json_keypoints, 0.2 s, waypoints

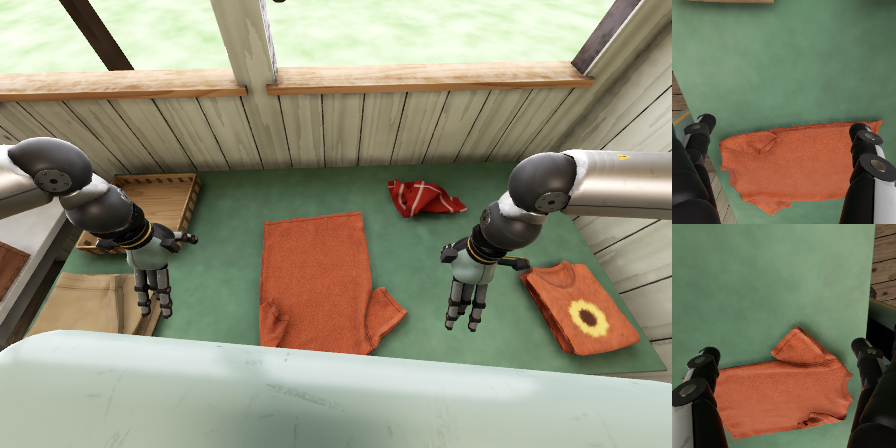R 350 -235 203, -1 0 -100, -100 0 1, 126, tips 0 -74 145, 23 99 132, 0 73 147, -23 99 132. L 329 381 206, 0 -1 -100, 100 -1 0, 126, tips 0 75 145, 23 -102 129, 0 -74 146, -23 -102 129. Base. Head 5 57. Camera 123 6 761, 54 4 -84, 8 -100 0
{"right": {"points": [350.9, -235.1, 322.7, 423.0, -234.7, 202.1, 276.9, -235.4, 203.3], "thumb": [0.0, -73.7, 145.4], "index": [23.0, 98.5, 132.3], "middle": [0.0, 73.5, 146.6], "ring": [-23.0, 98.9, 132.1]}, "left": {"points": [329.0, 381.9, 326.4, 402.4, 380.0, 206.6, 256.3, 381.4, 206.2], "thumb": [0.0, 75.1, 145.0], "index": [23.0, -102.5, 129.2], "middle": [0.0, -73.9, 146.4], "ring": [-23.0, -102.3, 129.3]}, "base": [0.0, 0.0, 0.000], "head": [0.079, 1.000]}

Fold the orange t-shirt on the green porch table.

{"right": {"points": [350.9, -232.6, 322.2, 422.9, -232.3, 201.6, 276.8, -233.0, 202.9], "thumb": [0.0, -71.7, 145.4], "index": [23.0, 102.4, 129.1], "middle": [0.0, 70.5, 146.6], "ring": [-23.0, 102.9, 129.1]}, "left": {"points": [330.2, 381.4, 326.6, 403.5, 379.5, 206.7, 257.4, 380.9, 206.5], "thumb": [0.0, 72.1, 145.1], "index": [23.0, -102.8, 129.0], "middle": [0.0, -69.9, 146.4], "ring": [-23.0, -101.8, 129.7]}, "base": [-0.1, -0.1, 0.000], "head": [0.078, 0.998]}
